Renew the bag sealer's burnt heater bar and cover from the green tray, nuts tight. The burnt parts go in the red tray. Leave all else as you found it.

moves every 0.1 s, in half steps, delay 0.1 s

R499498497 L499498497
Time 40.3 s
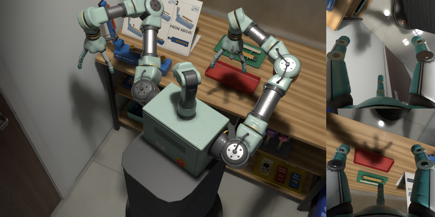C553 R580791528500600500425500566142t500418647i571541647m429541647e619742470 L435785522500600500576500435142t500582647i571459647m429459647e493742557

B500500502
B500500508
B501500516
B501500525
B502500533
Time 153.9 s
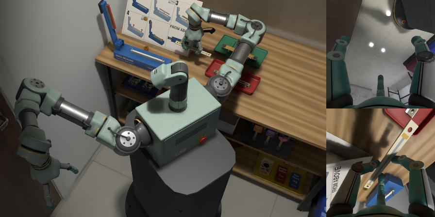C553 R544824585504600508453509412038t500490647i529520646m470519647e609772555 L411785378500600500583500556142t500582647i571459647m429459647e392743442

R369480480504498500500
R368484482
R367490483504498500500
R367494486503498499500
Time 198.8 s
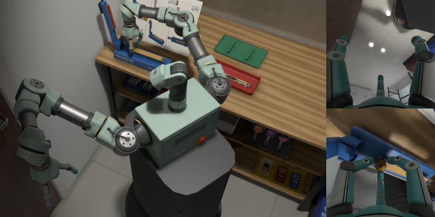C553 R466828591501600500592499461037t500474646i523513646m477513647e531766563 L411785378500600500583500556142t500582647i571459647m429459647e392743442

R503498499500412500500
R503498499500456500500
hold
hold
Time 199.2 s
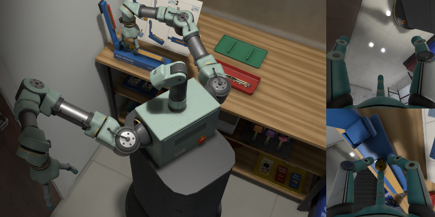C553 R466828591501600500600499510037t500474646i523513646m477513647e531765562 L411785378500600500583500556142t500582647i571459647m429459647e392743442

R504498498
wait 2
R503498499502502501500t500503500i497499500m504498500
R503498499500504500500t500504500i496498500
R503498499500504500500m504497500
Rt500504500i496498500m504497500
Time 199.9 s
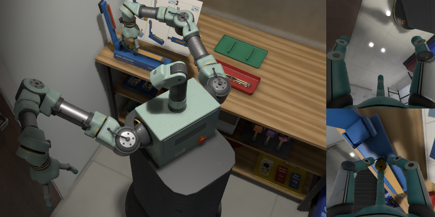C553 R466829591500600500600500509032t500476646i521512646m479512647e531765562 L411785378500600500583500556142t500582647i571459647m429459647e392743442

Rt500504500i496498500m504497500
R504496498500508500500m505498500
R504496498502546501500t500504500i499499500m500500499
R503496499502590501500t500502499i496497498m505497497e496512502
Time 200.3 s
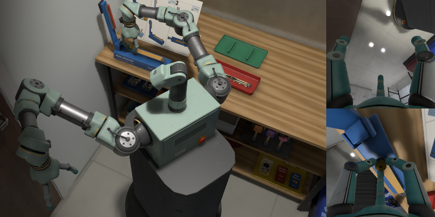C553 R466829591501600500600499507025t500480646i518511647m483510647e531765562 L411785378500600500583500556142t500582647i571459647m429459647e392743442

R503498499502622501500t500508496i488493494m512492493
R504498500500632500500t500514493i481490489m519488489
R504498500500634500500t500515493i480490489m519488489
R504498500500636500500m519490490
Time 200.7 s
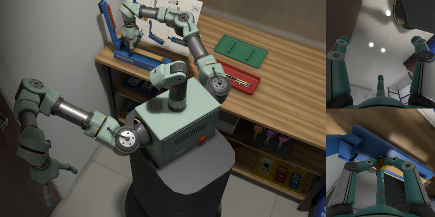C553 R466829591500600500585500447021t500481646i517509646m484508646e531767563 L411785378500600500583500556142t500582647i571459647m429459647e392743442

R504498498500636500500
R506498499500636500500t500514493
R504496498500634500500
R504496498501634498500e494522499
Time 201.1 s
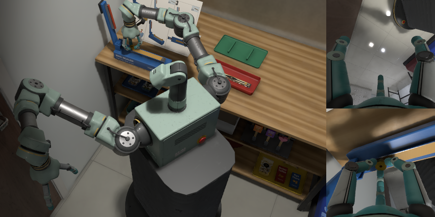C553 R466829591500600500517500402021t500482646i517509646m484508646e531769563 L411785378500600500583500556142t500582647i571459647m429459647e392743442

R504496498501634498500
R504498498500636500500
R504496498500636500500
R505496496500634500500
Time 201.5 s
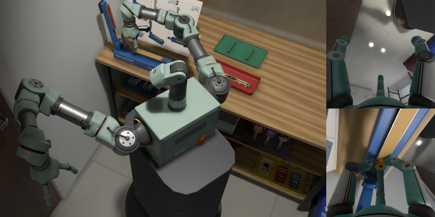C553 R466829592501600500439501421021t500482646i517509646m484508646e531772563 L411785378500600500583500556142t500582647i571459647m429459647e392742442

R504496498500634500500
R502496497500634500500
R502496497500636500500
R502496497500628500500
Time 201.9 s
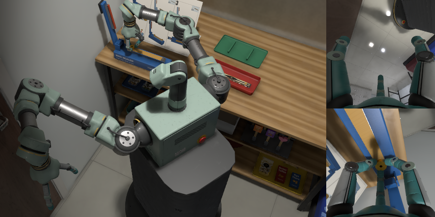C553 R466829592500600500400500492021t500482646i517509646m485508646e531775564 L411785378500600500583500556142t500582647i571459647m429459647e392742442

R502496497500588500500
R502496497500544500500
hold
hold
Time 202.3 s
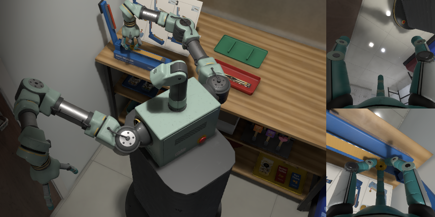C553 R467829592500600499413501549021t500482646i517509646m485508646e531777564 L411785378500600500583500556142t500582647i571459647m429459647e392742442

hold
R502496497500496500500t500507496i490495495m510495495
Rt500499500i499500500m501500500
R502496497500496500500t500498500i501501500m499501500
R502498497500490500500t500498500i502501500m498501500
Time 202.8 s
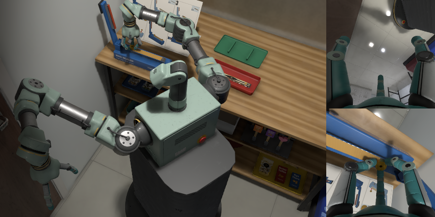C553 R467829592501600500413501549022t500481646i517509646m484509646e531776564 L411785378500600500583500556142t500582647i571459647m429459647e392742442

R502498497500452500500t500497500i503502500m498502500
R503498499500410500500t500495500i505503500m495504499
R503498499499378502500m495504499
R504498500499368502500m496503500
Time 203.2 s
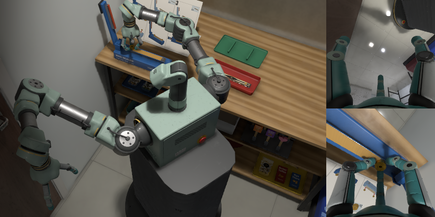C553 R466829591501600500403501526030t500477646i520511646m480511647e531775564 L411785378500600500583500556142t500582647i571459647m429459647e392742442

R504498500499366502500t500498501m498501501
R504498500500366500500m500500501
R503496499500366500500
R501496498500366500500
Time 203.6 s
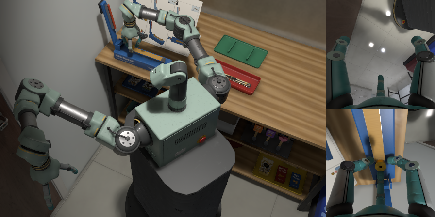C553 R466829591501600499415500447038t500473647i523513646m476513647e531772564 L411785378500600500583500556142t500582647i571459647m429459647e392742442

R503496499500364500500
R503498499500366500500
R504498498499366502500
R504498498499366502500
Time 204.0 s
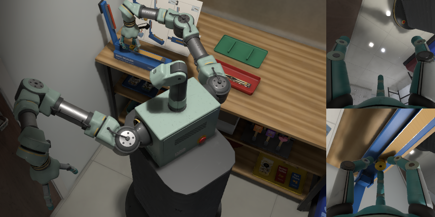C553 R466828592501600500482500402037t500473647i523513646m477513647e531769563 L411785378500600500583500556142t500582647i571459647m429459647e392742442

R503496499499364502500
R504498500500366500500
R503498499500366500500
R504498498500366500500
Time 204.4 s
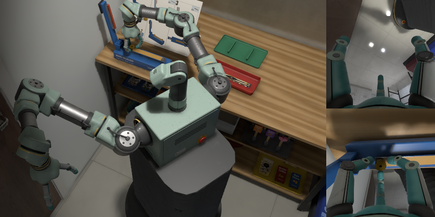C553 R466828591501600500560500420037t500473647i523513646m477513647e531767563 L411785378500600500583500556142t500582647i571459647m429459647e392742442

R503496499499366502500
R504496498499374502500
R503498499500412500500
R504498498500454500500
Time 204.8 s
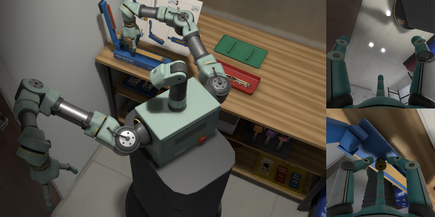C553 R466828591500600500599500489037t500473647i523513646m477513647e531765562 L411785378500600500583500556142t500582647i571459647m429459647e392742442

R503498499
hold
hold
R504498498502504501500t500505500i497499501m504498500
